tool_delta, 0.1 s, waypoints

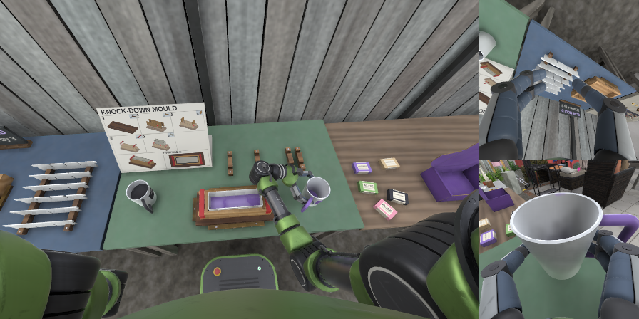R 296 758 303, 81 34 -48, -51 0 -86, 77, tips 0 -47 145, 12 47 147, -12 47 147. L -671 546 18, -20 93 32, -85 0 -53, 39, tips 0 29 145, 12 -28 147, -12 -27 147. Base. Camera 1704, 0 86 52, 100 0 0

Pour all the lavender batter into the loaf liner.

R487462570489499505485t500521497i500482499m500483499 L500500500500500500501t500500500i500500500m500500500 B500500500
